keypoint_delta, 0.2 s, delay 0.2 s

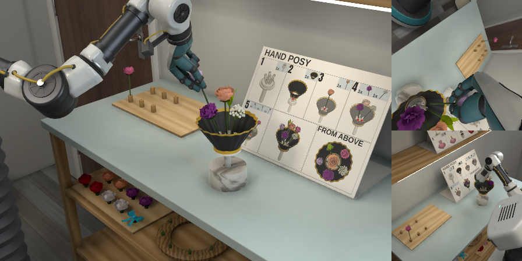R -12 447 1171, 60 80 0, -54 41 74, 3, tips 15 36 124, 24 50 124, 6 58 125, -10 40 63, -21 39 57. Base. Camera 702, -2 44 90, 100 5 0

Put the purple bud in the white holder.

R506517497498502501503499494t499502500i500500500m501497499r500500501l500500500 B500500500
